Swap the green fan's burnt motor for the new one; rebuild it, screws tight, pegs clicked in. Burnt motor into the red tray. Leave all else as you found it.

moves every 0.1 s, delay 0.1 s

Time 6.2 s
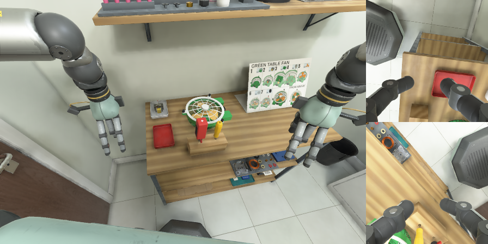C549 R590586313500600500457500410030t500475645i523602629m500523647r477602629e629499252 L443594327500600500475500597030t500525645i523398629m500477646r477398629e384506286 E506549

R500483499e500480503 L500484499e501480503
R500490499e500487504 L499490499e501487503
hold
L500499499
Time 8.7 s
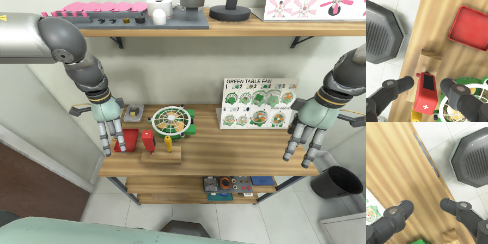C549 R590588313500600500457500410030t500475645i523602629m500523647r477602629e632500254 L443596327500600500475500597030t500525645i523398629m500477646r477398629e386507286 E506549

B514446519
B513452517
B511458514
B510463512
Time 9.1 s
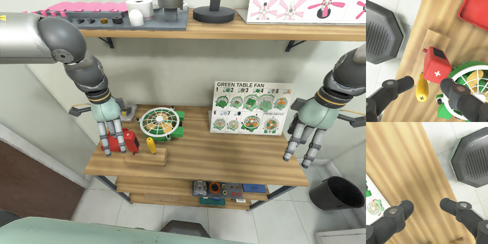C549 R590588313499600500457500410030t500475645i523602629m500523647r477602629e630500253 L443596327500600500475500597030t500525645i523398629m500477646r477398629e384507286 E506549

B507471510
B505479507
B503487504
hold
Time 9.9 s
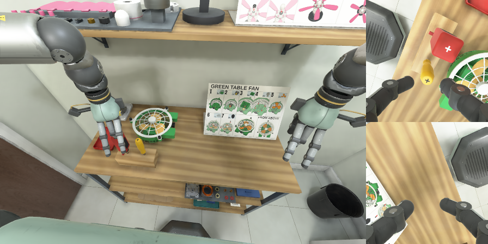C549 R590588313500600500457500410030t500475645i523602629m500523647r477602629e630500252 L443596327500600500475500597030t500525645i523398629m500477646r477398629e384507287 E506549

E474505
E478505
hold
hold
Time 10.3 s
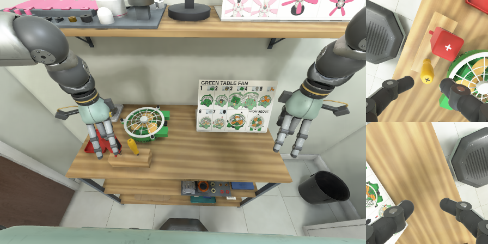C550 R583588321500600500464500407030t500475645i523602629m500523647r477602629e627499263 L435596322500600500467500594030t500525645i523398629m500477646r477398629e379507277 E501550

hold
hold
hold
hold
L490503505500504499500t500501500m500499500
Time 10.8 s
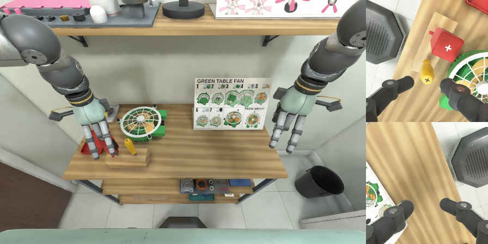C550 R581587322500600500466500406030t500475645i523602629m500523647r477602629e626499265 L434596321500600500466500594030t500525645i523398629m500477646r477398629e378507275 E500550

L478508512500508499500t500505500m500495500
L466512519500512498500t500508500m500492500
L459516523500516498500t500509500m500491500
L456522525500517498500m500494500e493513499
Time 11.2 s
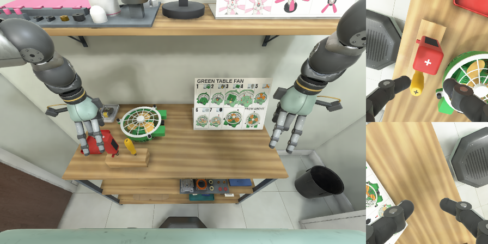C550 R581587322500600500466500406030t500475645i523602629m500523647r477602629e626499265 L421601329503600500482501598043t500531645i523398629m500470647r477398629e374512273 E500550

L459528523500515498500e497512504
L471538517500511499500e496520509
L482546511501508500500e496528512
L482547510501508500500e496533512
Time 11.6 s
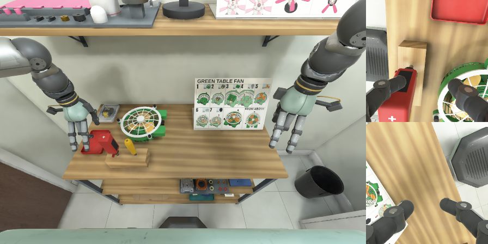C550 R581587322500600500466500406030t500475645i523602629m500523647r477602629e626499265 L407617337505600498500502600050t500535645i523398629m500467647r477398629e372521276 E500550

L480540514500509499500e498533512
L486524523500514498500
L499508531499520497500
L522499533499521497500
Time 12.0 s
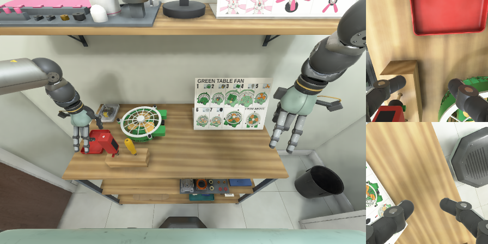C550 R581587322500600500466500406030t500475645i523602629m500523647r477602629e627499265 L402628347508600496521502598050t500535645i523398629m500467647r477398629e376529284 E500550

L541499530499519498500
L549498528499517499500
L550498528499518498500
L548499527499517498500
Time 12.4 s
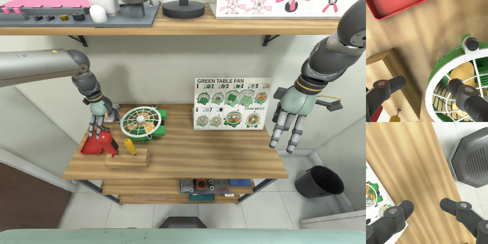C550 R581587322500600500466500406030t500475645i523602629m500523647r477602629e626499265 L418628359509599492544503590050t500535645i523398629m500467647r477398629e387528296 E500550

L547499527499517498500
L544499525499515498500
L537499521499513499500
L526499514499510499500
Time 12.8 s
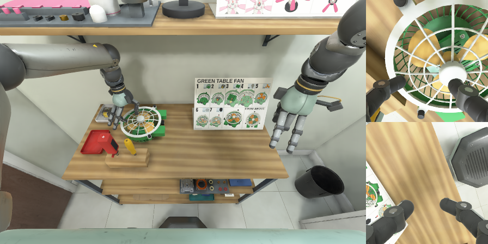C550 R581587322500600500466500406030t500475645i523602629m500523647r477602629e626499265 L438628370509599487565504576050t500535645i523398629m500467647r477398629e408529310 E500550

L515498507500505499500
L505499502501502500500
hold
L499499499500500500500
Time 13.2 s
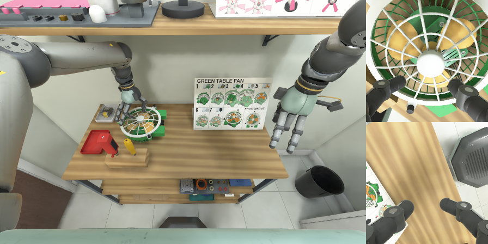C550 R581587322500600500466500406030t500475645i523602629m500523647r477602629e626499264 L444628374508599487570504571050t500535645i523398629m500467647r477398629e418530314 E500550

hold
hold
hold
hold
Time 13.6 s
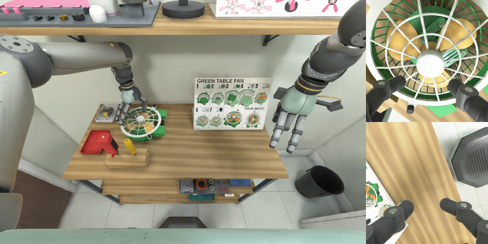C550 R581587322500600500466500406030t500475645i523602629m500523647r477602629e626499264 L444628374508599486570504571050t500535645i523398629m500467647r477398629e419530314 E500550

L498500497
hold
hold
hold
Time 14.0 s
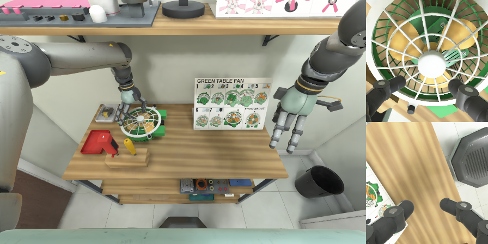C550 R581587322500600500466500406030t500475645i523602629m500523647r477602629e626499265 L444628374508599486570504571050t500535645i523398629m500467647r477398629e418530314 E500550

L499506500
L500512502
L500515502
L500513500
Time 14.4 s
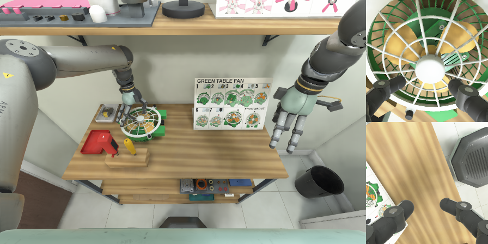C550 R581587322500600500466500406030t500475645i523602629m500523647r477602629e626499265 L444633375508599486570504571050t500535645i523398629m500467647r477398629e420533315 E500550

L499512498
L499511498
L499507498
hold
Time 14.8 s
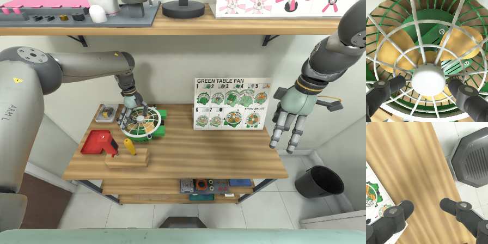C550 R581587322500600500466500406030t500475645i523602629m500523647r477602629e626499265 L444637374508599486570504571050t500535645i523398629m500467647r477398629e420536315 E500550

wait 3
Lt500498500m500502500
Lt500495500m500505500
Lt500495500
Lt500495500m500505500
Lt500494500m500505500
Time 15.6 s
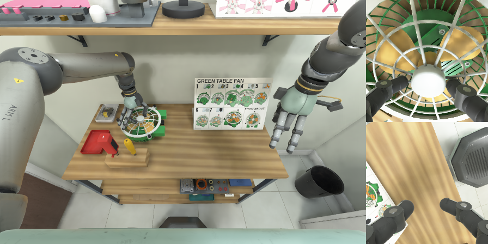C550 R581587322500600500466500406030t500475645i523602629m500523647r477602629e626499265 L444637374508599486570504571042t500531645i523398629m500471647r477398629e420536315 E500550

Lm500505500
Lt500497500m500505500
Lt500493498m500510497
Lt500480493i500505504m500528489r500505504
Lt500469486i500506505m500542477r500506505
Lt500466484i500506505m500545473r500506505
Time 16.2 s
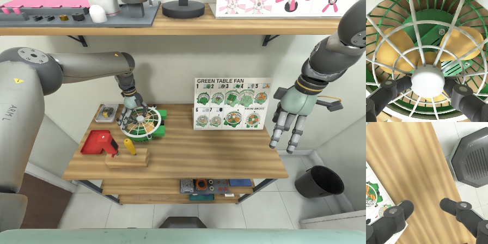C550 R581587322500600500466500406030t500475645i523602629m500523647r477602629e626499264 L444637374508599486570504571034t500527645i523400631m500476646r477400631e420536315 E500550

Li500506505m500546473r500506505
Li500506505r500506505
Li500507505r500507505
Li500507504r500507504
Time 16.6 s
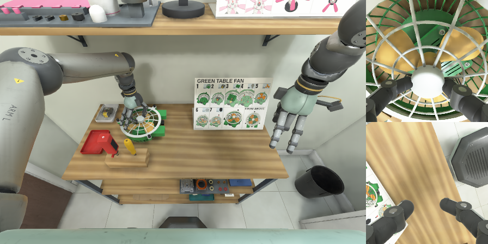C550 R581587322500600500466500406030t500475645i523602629m500523647r477602629e626499264 L444638374508599486570504571032t500526644i523407637m500476646r477407637e420536315 E500550

hold
Li500505503r500505503
Li500507504r500507504
L500498498
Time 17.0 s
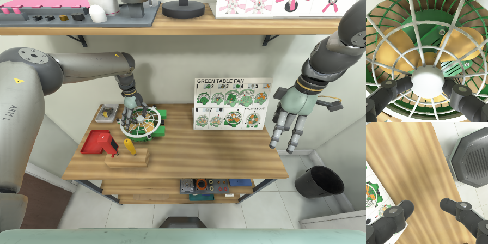C550 R581587322500600500466500406030t500475645i523602629m500523647r477602629e626499264 L444638374508599486570504571032t500526644i523415642m500476646r477415642e420536315 E500550

hold
hold
hold
L508498495500497499500
L517498492500494500500
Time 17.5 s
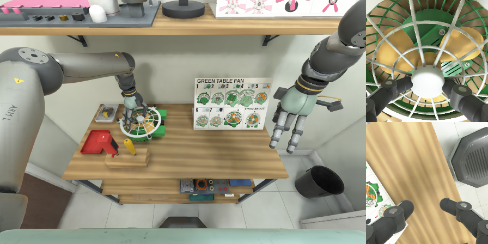C550 R581587322500600500466500406030t500475645i523602629m500523647r477602629e626499264 L444637374508599486570504571032t500526644i523419644m500476646r477419644e420536315 E500550

L524498490501491500500
L527498488501490499500
L527498488500489499500
L527498489500489499500
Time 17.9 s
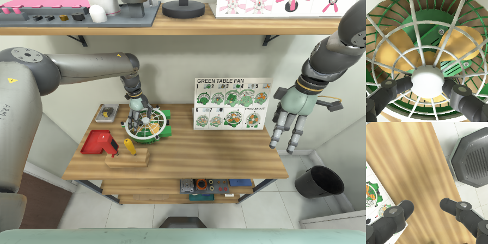C550 R581587322500600500466500406030t500475645i523602629m500523647r477602629e626499264 L454637370510599488559504580032t500526644i523419644m500476646r477419644e419537315 E500550

L526498489500490500500
L526498488500489500500
L526498489501489499500t500472489i500502501m500540480r500502501
L526498489501489499500t500473489m500538481
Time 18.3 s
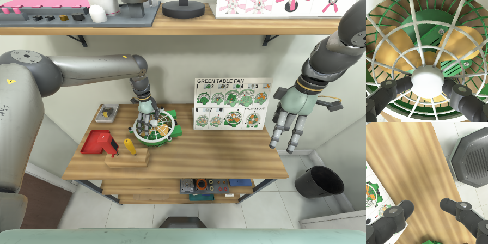C550 R581587322500600500466500406030t500475645i523602629m500523647r477602629e626499264 L466637366512599489545504589032t500526644i523419644m500476646r477419644e419538315 E500550

L526498488500490499500t500470487m500542477
R499500499 L526498488500490500500t500473489m500539481
R494504499 L527498489501489500500t500470487m500542477
R487509499500499501500 L527498489501489499500t500467485m500546473
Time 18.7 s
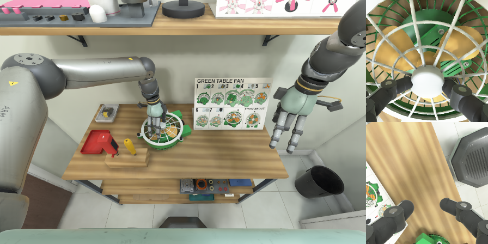C550 R581587322500600500466500406030t500475645i523602629m500523647r477602629e626499265 L476637362513599491533504594032t500526644i523421645m500476646r477421645e420539316 E500550

R477517499499499502500e496509520 L525498487500490499500
R469524499499498503500e494513527 L522498485500491500500t500469487m500543477
R462529499499498503500e491516532 L518498480501493500500t500469486m500544475
R460530499500498503500e488518534 L513498475501494499500t500467485m500546473
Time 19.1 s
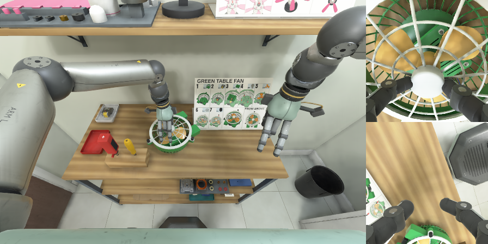C550 R572595322497600499468498405030t500475645i523602629m500523647r477602629e624502272 L487638357514599493518504598032t500526644i523421645m500476646r477421645e423542317 E500550

R459531499500498504500e485518534 L510498473500495499500
R458531499499498504500e484522535 L510498472500496499500
R459531499499498504500e480523535 L510498472501496500500
R460531500499498504500e477519532 L510498473501495500500t500469487m500543477
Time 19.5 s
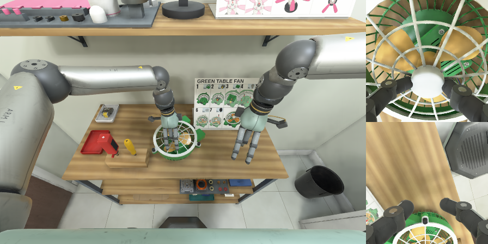C550 R555609322493600497471495404030t500475645i523602629m500523647r477602629e618510287 L493638346515599494510504599032t500526644i523421645m500476646r477421645e420543316 E500550

R460531500500498504500 L511498473500495499500t500469486m500544475
R461530499500498503500 L510499473500496499500t500467485m500546473
R467525499500498503500 L508498476500496500500
R476518499499498503500 L507498481501497500500
